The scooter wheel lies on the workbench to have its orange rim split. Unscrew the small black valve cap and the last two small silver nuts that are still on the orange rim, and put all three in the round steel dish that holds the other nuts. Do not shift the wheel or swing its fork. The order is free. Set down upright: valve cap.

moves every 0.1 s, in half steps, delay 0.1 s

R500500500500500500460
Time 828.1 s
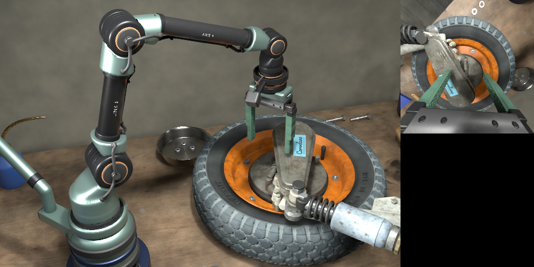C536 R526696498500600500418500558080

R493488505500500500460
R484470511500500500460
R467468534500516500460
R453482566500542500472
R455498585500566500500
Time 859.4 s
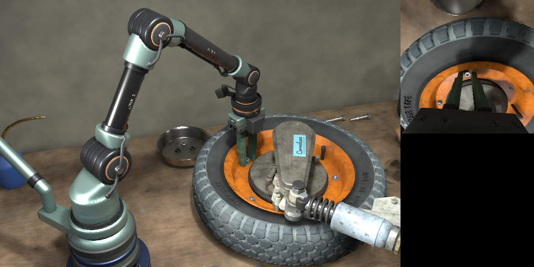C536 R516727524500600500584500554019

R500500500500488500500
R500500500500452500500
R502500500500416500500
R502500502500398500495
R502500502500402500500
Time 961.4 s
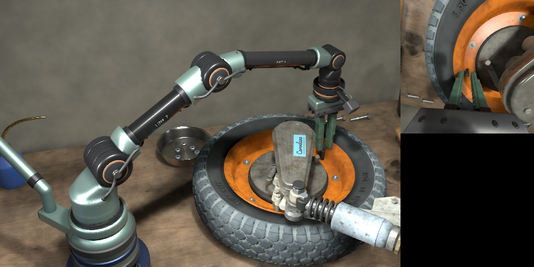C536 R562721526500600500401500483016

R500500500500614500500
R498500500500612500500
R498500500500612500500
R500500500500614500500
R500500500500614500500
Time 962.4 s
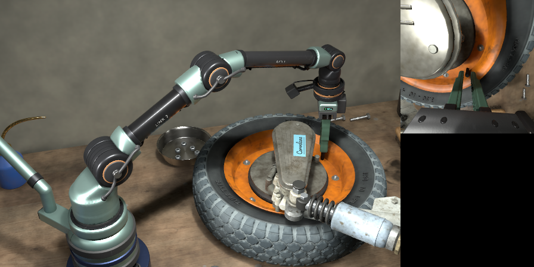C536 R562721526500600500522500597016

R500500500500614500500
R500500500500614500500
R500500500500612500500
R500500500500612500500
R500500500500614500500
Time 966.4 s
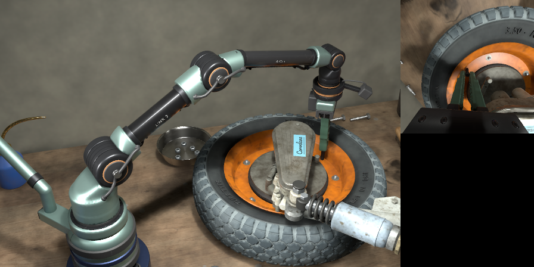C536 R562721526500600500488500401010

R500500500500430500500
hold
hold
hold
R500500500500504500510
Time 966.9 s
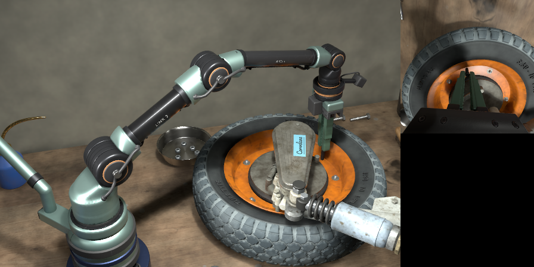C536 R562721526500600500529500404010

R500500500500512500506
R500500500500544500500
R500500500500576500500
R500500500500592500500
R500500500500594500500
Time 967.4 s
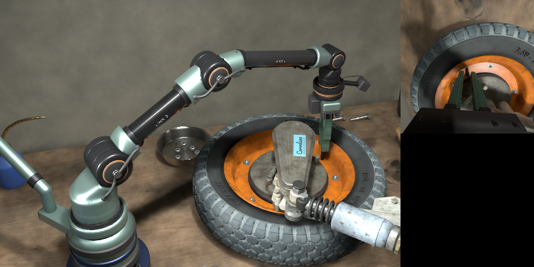C536 R562721526500600500491500400016

R500500500500596500500
R500500500500596500500
R500500500500596500500
R500500500500590500500
R500500500500560500500
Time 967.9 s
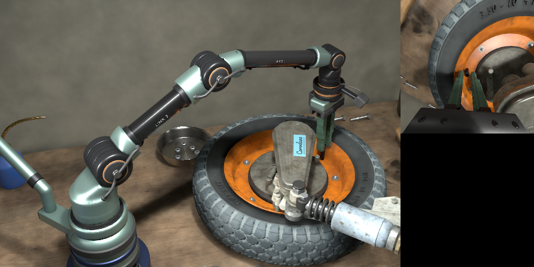C536 R562721526500600500418500443016

R500500500500528500491
R500500500500504500500
R500500500500488500500
R498500500500456500500
R498500500500422500500
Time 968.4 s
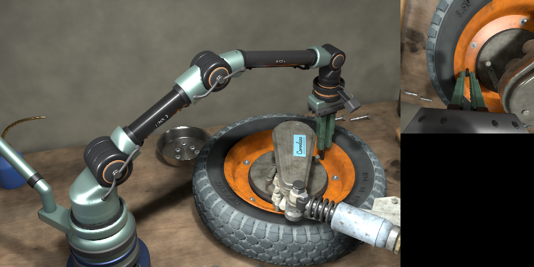C536 R562721526500600500410500457010

R498500500500406500497
R500500500500402500497
R498500500500400502497
R498500500500402502497
R498498500500402500500
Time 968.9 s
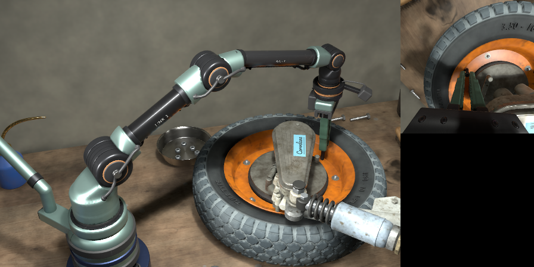C536 R562720526500600500469500405010

R498498500500408500497
R498496500500442500500
R500496500500478502497
R500496500500496502497
R500498500500500500497
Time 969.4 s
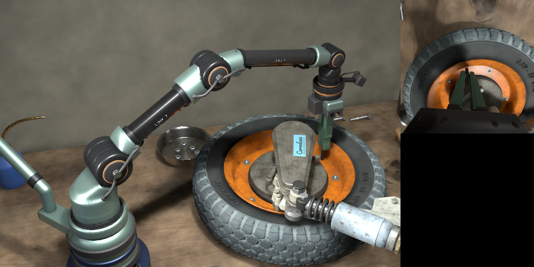C536 R562720526500600500529500404010

R500500500500502498497
R500500500500502500497
R500500500500500500497
R500496500500500500497
R498476502
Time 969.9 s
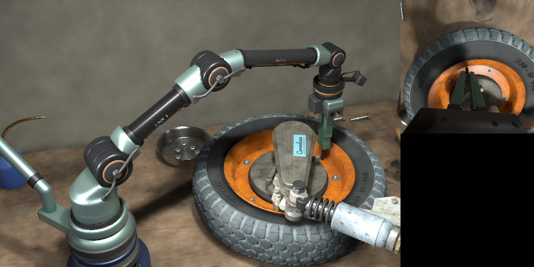C536 R562720526500600500529500404010

R492456511500500500497
R468452539500500500497
R442458568
R421476583
R407490582
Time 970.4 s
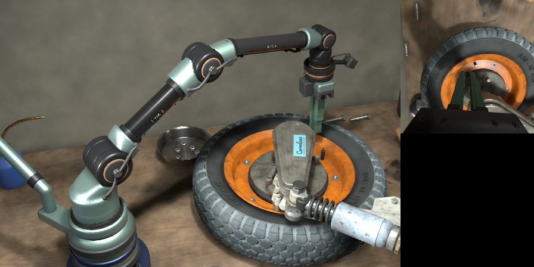C536 R553710536500600500529500404010

R391498567
R380500550
R374500533
R370500520
R369500512500500502497
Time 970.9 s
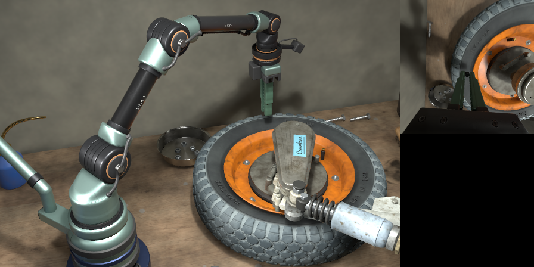C536 R523709550500600500529500404010

R369502505
R369504503
R371512502
R388540501
R410570501
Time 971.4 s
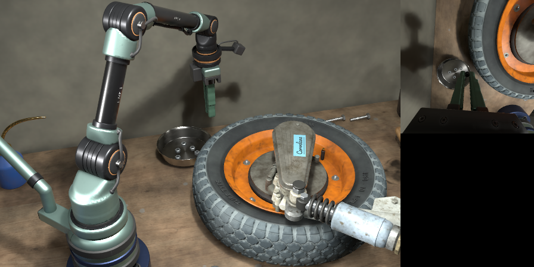C536 R492710551500600500529500404010

R445586502
R475584501
R494570501500500500497
R498552500500500500497
R500528500500500500497
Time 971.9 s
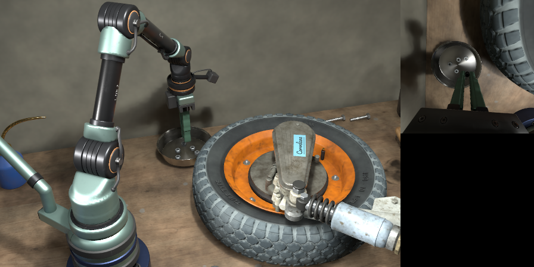C536 R478731552500600500529500404010

hold
R502500502500500500497
hold
R500498500
hold
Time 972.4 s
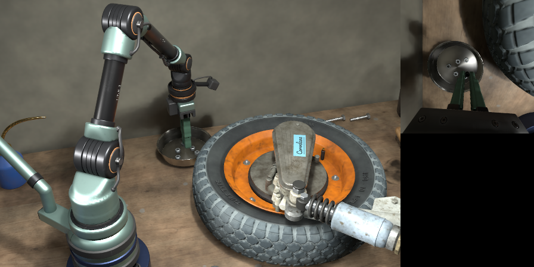C536 R479733552500600500529500404010

hold
hold
R500520498
R500536498
R500540498
R500532500
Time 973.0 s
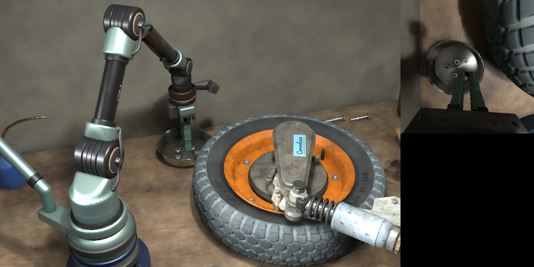C536 R478738551500600499529499404010

R500524500
R500514500
R500508500
hold
hold
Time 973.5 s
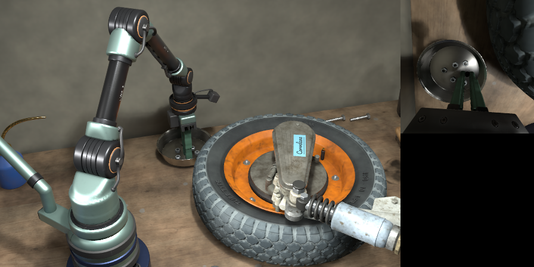C536 R478742551500600500529500404010

R500500500500500500510
R500500500500500500509
hold
hold
R500496500
R498478500
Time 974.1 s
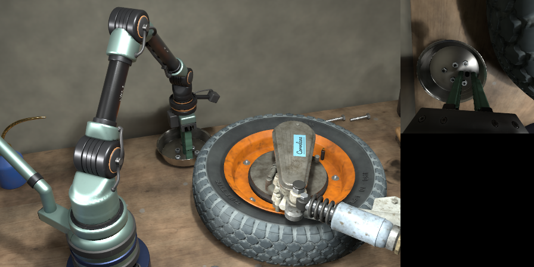C536 R478742551500600500529500404019

R498454500
R500424500
R500404500
R500402500
R500412498500500500540
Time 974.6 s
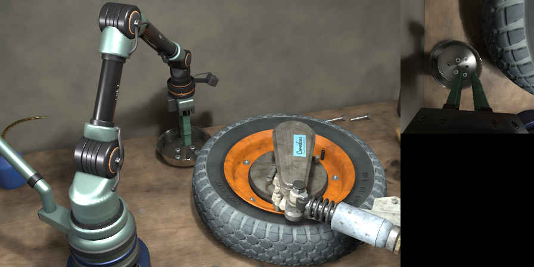C536 R478725551500600500529500404019

R500428498500500500540
R500444500500500500540
R500468500500500500539
hold
hold
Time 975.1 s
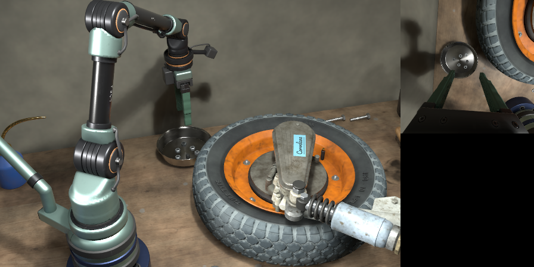C536 R478710551500600501529500404060

hold
hold
hold
hold
hold
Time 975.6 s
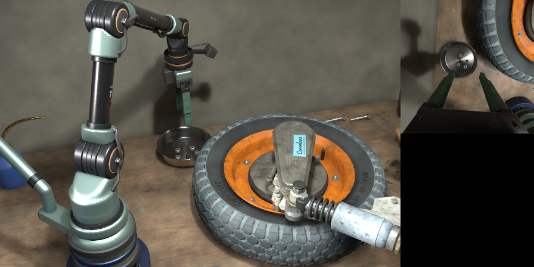C536 R478710551500600500529500404060

hold
hold
hold
hold
hold
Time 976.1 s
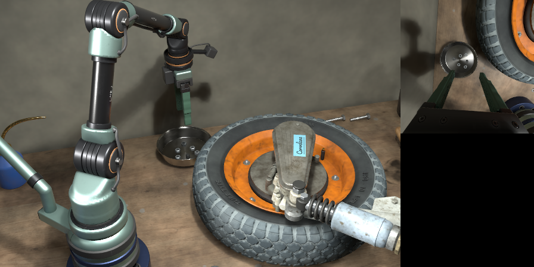C536 R478710551500600500529500404060

done
